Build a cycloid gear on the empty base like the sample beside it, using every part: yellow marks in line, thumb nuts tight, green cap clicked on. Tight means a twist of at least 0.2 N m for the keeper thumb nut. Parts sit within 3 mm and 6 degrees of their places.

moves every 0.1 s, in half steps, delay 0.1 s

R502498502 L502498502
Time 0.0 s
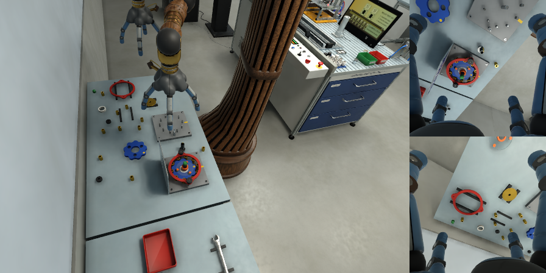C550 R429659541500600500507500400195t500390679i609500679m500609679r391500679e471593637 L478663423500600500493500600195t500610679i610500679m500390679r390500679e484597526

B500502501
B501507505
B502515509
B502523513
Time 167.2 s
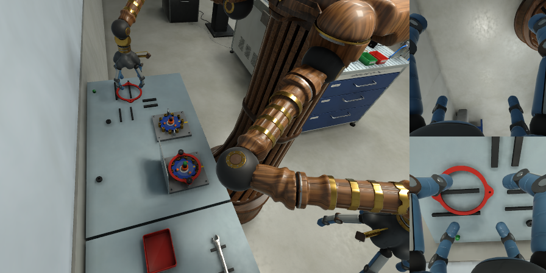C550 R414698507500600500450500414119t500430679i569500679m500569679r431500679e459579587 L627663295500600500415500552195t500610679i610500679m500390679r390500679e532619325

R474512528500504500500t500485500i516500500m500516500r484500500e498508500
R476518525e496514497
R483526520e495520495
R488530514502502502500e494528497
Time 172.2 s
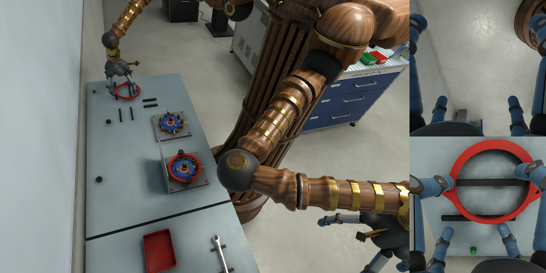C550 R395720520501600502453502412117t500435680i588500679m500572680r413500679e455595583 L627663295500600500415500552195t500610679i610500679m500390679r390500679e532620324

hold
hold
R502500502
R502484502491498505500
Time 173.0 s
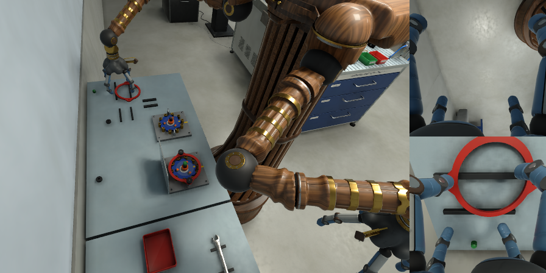C550 R393716520500600501454500411118t500435680i588500679m500572680r413500679e456593584 L627663295500600500415500552195t500610679i610500679m500390679r390500679e532620324

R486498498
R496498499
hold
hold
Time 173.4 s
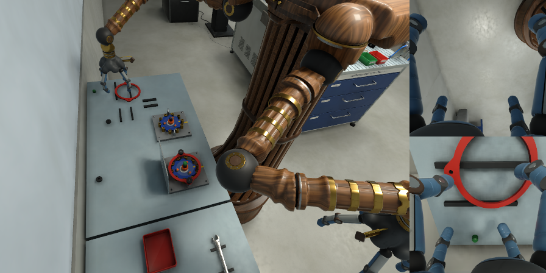C550 R389715519500600500454500411118t500435680i588500679m500572680r413500679e455594583 L627663295500600500415500552195t500610679i610500679m500390679r390500679e532620324

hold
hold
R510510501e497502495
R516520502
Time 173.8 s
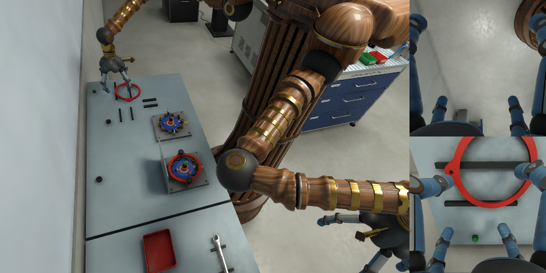C550 R389715519500600500454500411118t500435680i588500679m500572680r413500679e455594583 L627663295500600500415500552195t500610679i610500679m500390679r390500679e532620324

R512520502
R506514503
R504508503
R502502500
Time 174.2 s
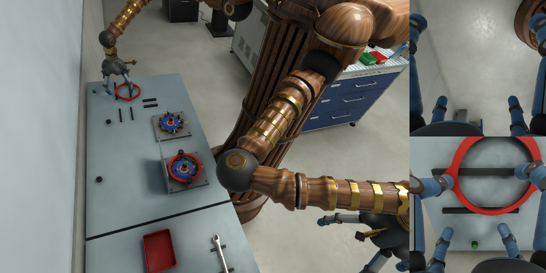C550 R391719520500600500454500411118t500435680i588500679m500572680r413500679e455596583 L627663295500600500415500552195t500610679i610500679m500390679r390500679e532620324

hold
hold
R496500497
R490500497
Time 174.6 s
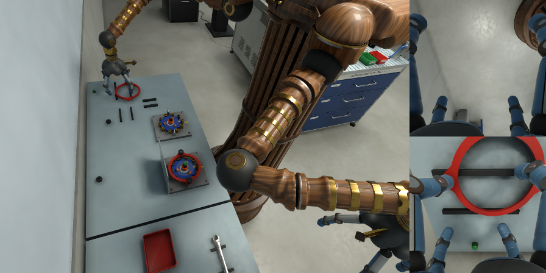C550 R391720520500600501454501411118t500435680i588500679m500572680r413500679e455596583 L627663295500600500415500552195t500610679i610500679m500390679r390500679e532620324

R486500498
R484500500
R483500504
R485500506
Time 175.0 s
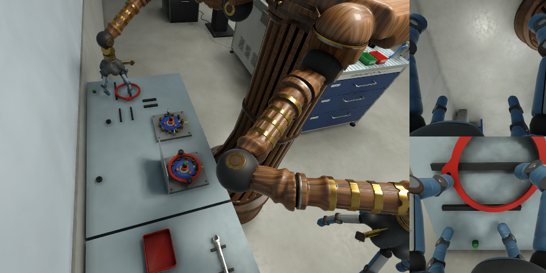C550 R388720519500600501454501411118t500434680i588500679m500572680r413500679e454597581 L627663295500600500415500552195t500610679i610500679m500390679r390500679e532620324

R485500508
R486500510
R486498510e493500491
R486498510e493502491
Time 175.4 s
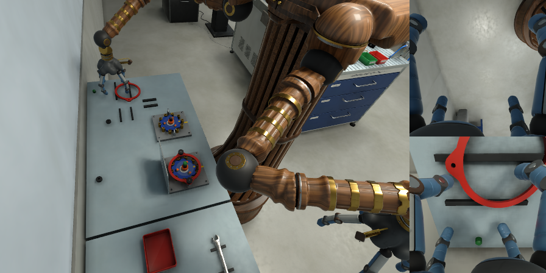C550 R384720521500600500454500411118t500435681i588500679m500572680r413500679e454598581 L627663295500600500415500552195t500610679i610500679m500390679r390500679e532620324

R489496506e493504491
R491498507
hold
hold
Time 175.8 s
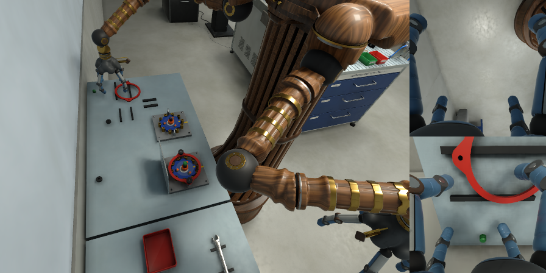C550 R381720523500600500454500411118t500435681i588500679m500572680r413500679e453598580 L627663295500600500415500552195t500610679i610500679m500390679r390500679e532620324

hold
hold
R502478500
R506460499
R521456493497500495500
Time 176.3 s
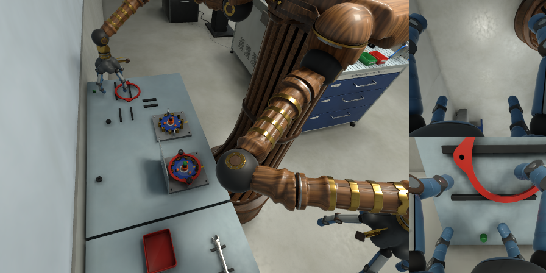C550 R381717523500600500454500411118t500435681i588500679m500572680r413500679e454596581 L627663295500600500415500552195t500610679i610500679m500390679r390500679e532620324

R539462485496500489500
R554476480494500487500e503488507
R562490477494500487500
R564494477494500487500
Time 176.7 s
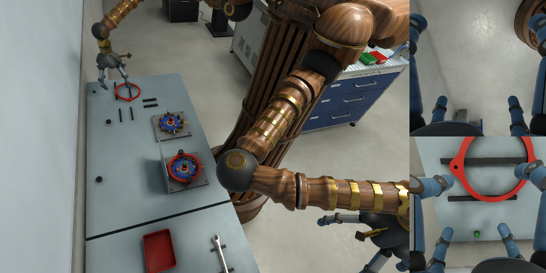C550 R389711520505600497454500411118t500435681i588500679m500572680r413500679e455593583 L627663295500600500415500552195t500610679i610500679m500390679r390500679e532620324

R564494477494500487500
R564498477
R562502477e505498507
R547518483e500504500
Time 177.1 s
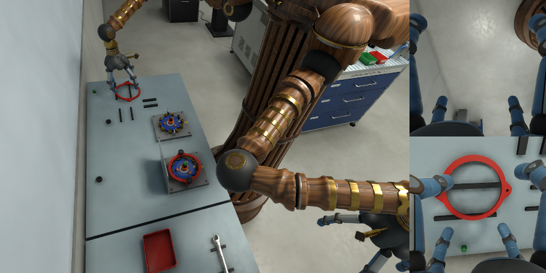C550 R403710515513599493454500411118t500435681i588500679m500572680r413500679e458593587 L627663295500600500415500552195t500610679i610500679m500390679r390500679e532620324

R530532490e497518495
R513534494498500498500e495528493
R504526499e495520493
hold
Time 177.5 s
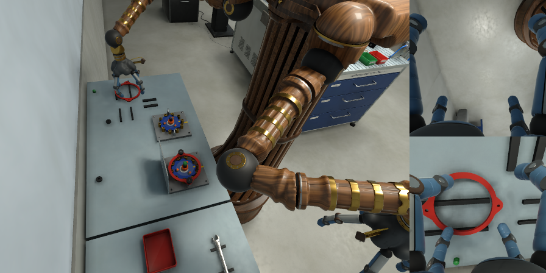C550 R409716512513599493454500411118t500435681i588500679m500572680r413500679e458595587 L627663295500600500415500552195t500610679i610500679m500390679r390500679e532619324

R502502500
hold
R502498500
hold
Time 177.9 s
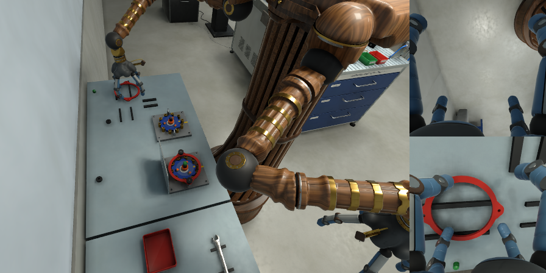C550 R410718512514599493454500411118t500435681i588500679m500572680r413500679e458596586 L627663295500600500415500552195t500610679i610500679m500390679r390500679e532619324

R502500500
R500502500
hold
R500502500
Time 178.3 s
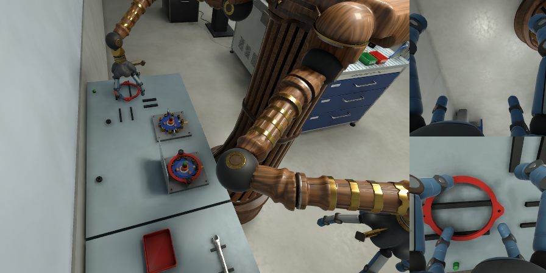C550 R409718512514599493454500411118t500435681i588500679m500572680r413500679e458597586 L627663295500600500415500552195t500610679i610500679m500390679r390500679e532619324

hold
hold
hold
R502500502
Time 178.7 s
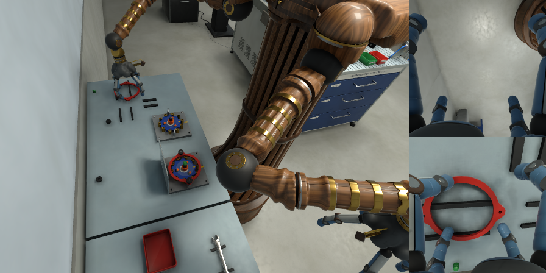C550 R409719512514599493454500411118t500435681i588500679m500572680r413500679e458597586 L627663295500600500415500552195t500610679i610500679m500390679r390500679e532619324

hold
R502502502
R500502502
hold
R498500502
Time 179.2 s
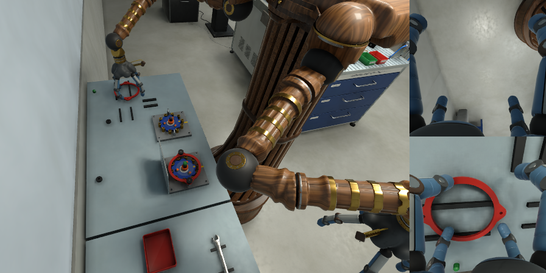C550 R409719512514599493454500411118t500435681i588500679m500572680r414500679e458597586 L627663295500600500415500552195t500610679i610500679m500390679r390500679e532619324

R495498503
R495498503
hold
hold
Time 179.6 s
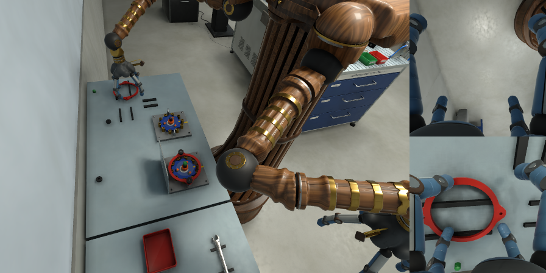C550 R408719513514599493454500411118t500435681i588500679m500572680r414500679e458598586 L627663295500600500415500552195t500610679i610500679m500390679r390500679e532619324

hold
R502494502t500487499i491500500m500506499r509500500
R500490502t500481499i497500500m500512499r503500500
R495490503t500480499i502500500m500515499r498500500
R491494505t500489499r494500500
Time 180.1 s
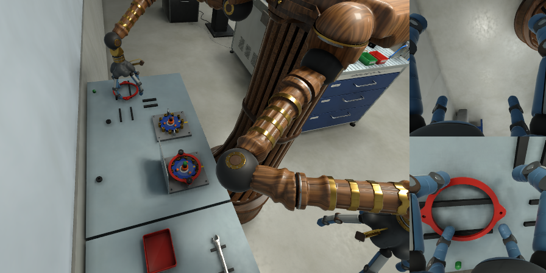C550 R407718513514599493454500411134t500424680i583500679m500577680r418500679e458597586 L627663295500600500415500552195t500610679i610500679m500390679r390500679e532619324

R489496504
R489498506
R487498508
R487498506r497500500
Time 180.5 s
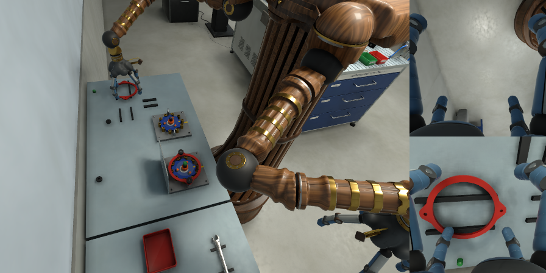C550 R405718514514599493454500411155t500413679i588500679m500588679r414500679e458597586 L627663295500600500415500552195t500610679i610500679m500390679r390500679e532619324

R489498504r497500499
R491498505
R498492502502500502500
R502486500503498505500
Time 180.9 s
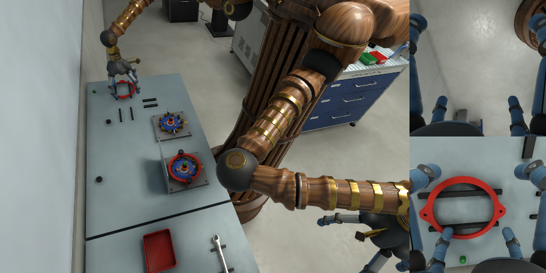C550 R402718515514599493454500411155t500413679i588500679m500588679r412500679e457598585 L627663295500600500415500552195t500610679i610500679m500390679r390500679e532619324

R495484505505498509500r501500500e495478495
R484488512506500513500e495474495
R478492515506500515500
R477498517506500513500
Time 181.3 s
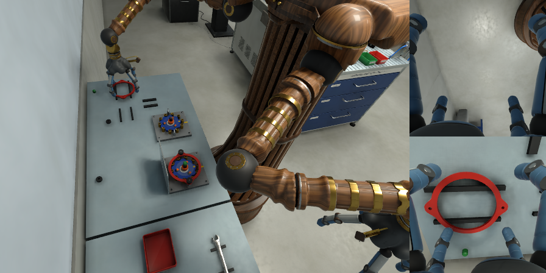C550 R400715517508600496454500411155t500413679i588500679m500588679r412500678e457594585 L627663295500600500415500552195t500610679i610500679m500390679r390500679e532620324

R482504516505500509500
R489506508503500507500
R495504503
hold
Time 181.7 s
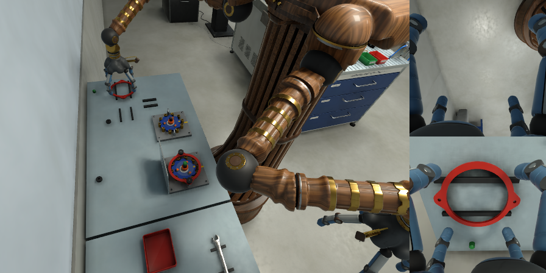C550 R395716519501600500454500411155t500413679i588500679m500588679r412500678e457593585 L627663295500600500415500552195t500610679i610500679m500390679r390500679e532620324

hold
R502498500
R502502500
R502516500
R502528498
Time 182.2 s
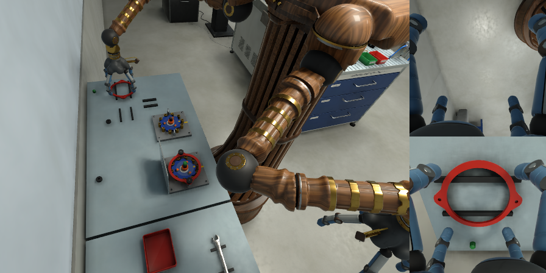C550 R395717520500600500454500411155t500413679i588500679m500588679r412500678e457593585 L627663295500600500415500552195t500610679i610500679m500390679r390500679e532620324

R502530498500502502500
R504524499
R504510501500500500500
R502500500
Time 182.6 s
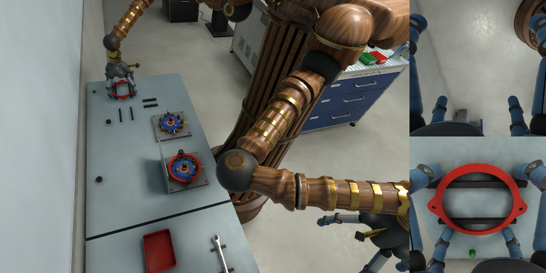C550 R395723519500600500454500411155t500413679i588500679m500588679r412500679e457598584 L627663295500600500415500552195t500610679i610500679m500390679r390500679e532620324

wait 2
Rt500505500i496500500m500496500r506500501
hold
Ri496500500m500496500r505500500
R502498500500502500500i496500500m500496500r504500500
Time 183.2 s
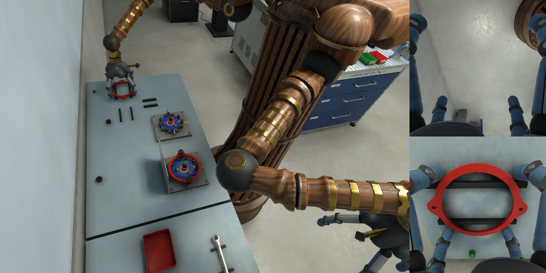C550 R395723519500600500454500411149t500416679i585500679m500585679r416500679e456598584 L627663295500600500415500552195t500610679i610500679m500390679r390500679e532620324

Rt500501500i496500500m500496500r504500500
Rt500502500i496500500m500496500r505500500
Rt500503500i496500500m500496500
R502498500500502500500t500504500i501500500m500496500r499500500
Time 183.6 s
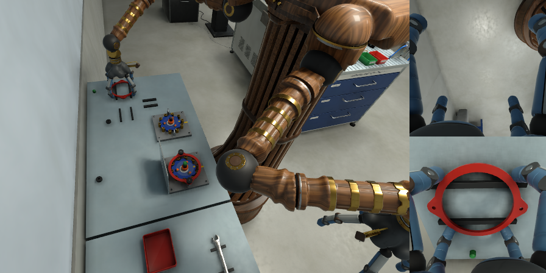C550 R395723519500600500453500412143t500418679i582500679m500581679r420500679e456598584 L627663295500600500415500552195t500610679i610500679m500390679r390500679e532620324

Rt500499500i499500500m500499500r501500500
R502494500t500505500i490500500m500491500r510500500
R504478499t500512500i480500499m500482499r520500499e498482498
R504454499t500516499i476500498m500477498r524500498e498466500
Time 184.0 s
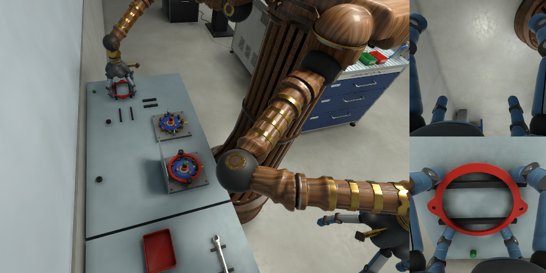C550 R395723519500600500452500412140t500419679i581500679m500579679r421500679e456598584 L627663295500600500415500552195t500610679i610500679m500390679r390500679e532620324

R509426495e503452505
R522412485i477500499e507446507
R548416463r523500498e506442503
R578444439500498500500e499460494
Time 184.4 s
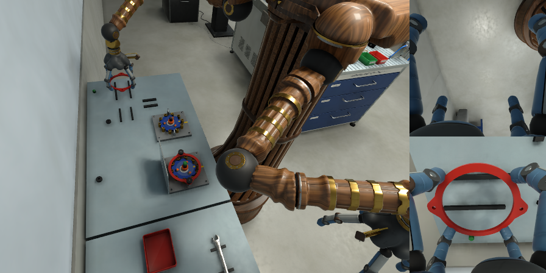C550 R398707517500600500452500412138t500420679i580500679m500578679r422500679e458587586 L627663295500600500415500552195t500610679i610500679m500390679r390500679e532619324

R594470423e490478484
R601490416500498498500e478488471
R605500414500496498500e473500466
R605500416e471510463
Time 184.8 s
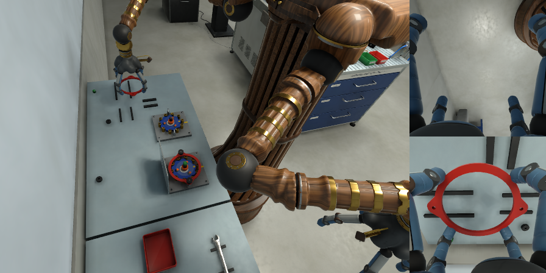C550 R419702500499600501453500412138t500420679i580500679m500578679r422500679e457580584 L627663295500600500415500552195t500610679i610500679m500390679r390500679e532620324

R605498416e466514455
R605498416498498498500e461514446
R603498416498496500500e459520437
R603500416e456530427
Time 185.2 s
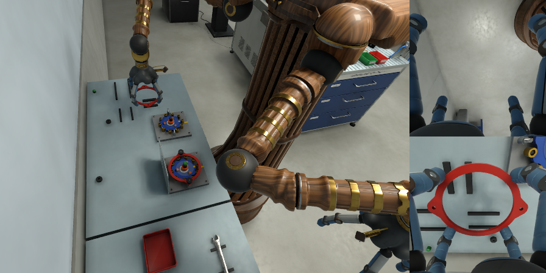C550 R441701481499600500455500411138t500420679i580500679m500578679r422500679e450582574 L627663295500600500415500552195t500610679i610500679m500390679r390500679e532620324

R603500416500498498500e454536416
R603500418e455538409
R598502423500498498500e459540407
R587508432e467544408
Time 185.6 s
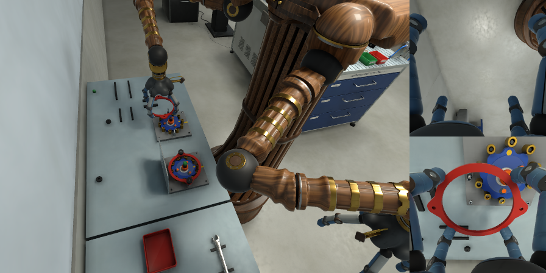C550 R463702462499600501456500410138t500420679i580500679m500578679r422500679e440589557 L627663295500600500415500552195t500610679i610500679m500390679r390500679e532620324

R561522454498498500500e480544432 Le500504502
R531534478498498500500
R513526496
hold
